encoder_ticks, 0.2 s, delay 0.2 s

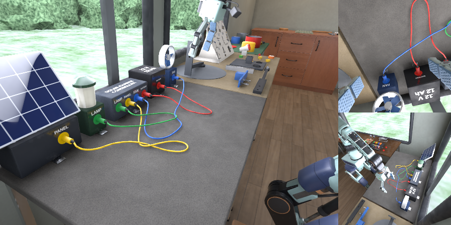R joints 39 28 24 104 -12 37 -10, 549 -159 181, 25 0 -97, -1 100 0, 130. Torso joints 332. Base. Camera 261 608 338, 42 -79 -46, -87 -48 3
2487,2369,2326,3235,1913,2464,1936,130,332,0,0,2048

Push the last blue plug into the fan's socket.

2493,2337,2336,3261,1928,2474,1934,138,332,0,0,2048
